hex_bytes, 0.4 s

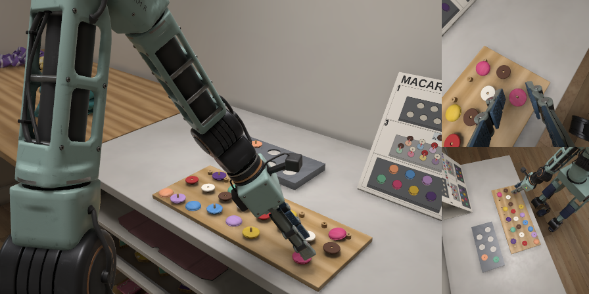R 137 559 727, 55 84 4, 5 1 -100, 43. Camera 1421, -1 44 90, 100 3 0

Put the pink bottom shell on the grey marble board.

7738008BE800800800B04
